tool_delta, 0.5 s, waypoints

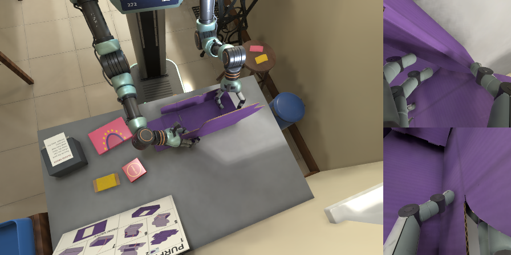R 103 847 258, 87 44 21, 39 -37 -84, 0, tips 0 2 139, 12 22 146, -12 11 146. L 260 820 395, 14 87 -47, 87 -33 -35, 67, tips 0 44 146, 12 -52 144, -12 -29 146. Base. Camera 895, 10 94 33, 99 -11 0

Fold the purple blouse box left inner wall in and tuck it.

R489494505502498501500t500518487i500476491m500478489 L514508516490509538484t500493500i500513502m500497501 B500500500
